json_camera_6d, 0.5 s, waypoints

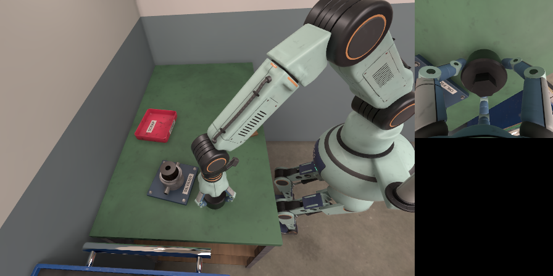R 24 191 660, 7 62 78, 16 77 -62, 71, tips 0 -43 146, 37 22 146, -38 22 146. Base. Camera 671, -6 -62 -78
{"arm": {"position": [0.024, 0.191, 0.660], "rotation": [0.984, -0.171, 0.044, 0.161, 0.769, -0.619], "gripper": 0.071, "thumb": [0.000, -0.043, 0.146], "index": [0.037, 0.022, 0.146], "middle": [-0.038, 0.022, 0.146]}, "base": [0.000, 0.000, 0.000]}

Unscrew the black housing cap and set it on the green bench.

{"arm": {"position": [0.023, 0.186, 0.653], "rotation": [0.984, -0.172, 0.044, 0.162, 0.768, -0.619], "gripper": 0.077, "thumb": [0.000, -0.048, 0.146], "index": [0.041, 0.024, 0.146], "middle": [-0.042, 0.024, 0.146]}, "base": [0.000, 0.000, 0.000]}
